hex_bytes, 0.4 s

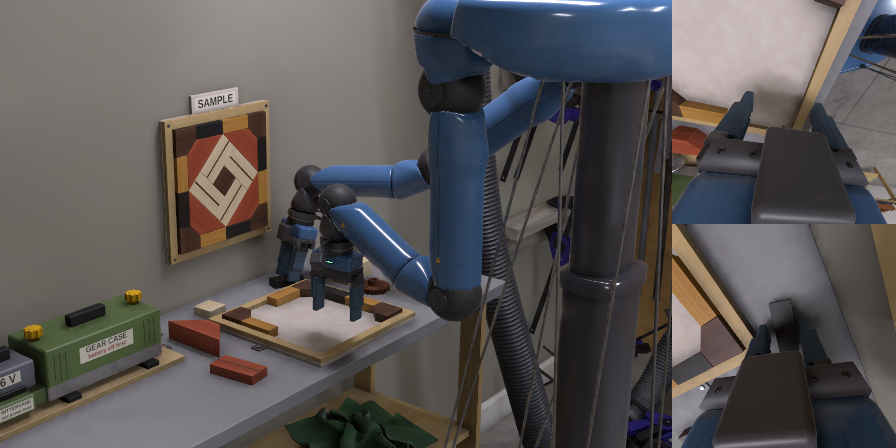R -111 824 2240, -24 96 -15, -52 0 85, 43. L 3 779 1910, 0 100 1, 80 1 -60, 83. Base. Camera 852, 0 30 95, 100 0 0

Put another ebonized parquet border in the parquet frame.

8087F67FD800800800FFF8008008008008008001F3800800800
